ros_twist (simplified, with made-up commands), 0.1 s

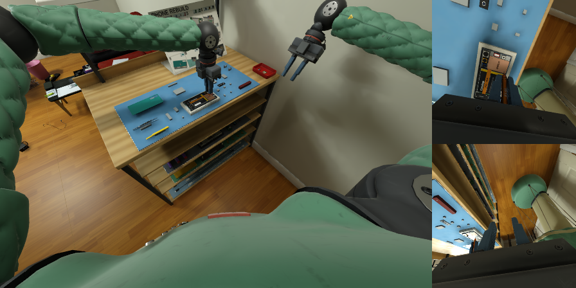R 614 -455 158, -21 45 -87, -91 -41 0, 34. L 702 -129 84, -1 0 -100, -89 -46 1, 12. Base. Camera 130 -22 504, 54 -13 -83, -24 -97 0

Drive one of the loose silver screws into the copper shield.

right_twist: {linear: {x: 0.000, y: 0.000, z: 0.000}, angular: {x: 0.00, y: 0.00, z: 0.00}}
right_gripper: {position: 0.034}
left_twist: {linear: {x: -0.005, y: 0.003, z: -0.002}, angular: {x: -0.05, y: 0.03, z: -2.05}}
left_gripper: {position: 0.000}
cmd_vel: {linear: {x: 0.000, y: 0.000}, angular: {z: 0.00}}
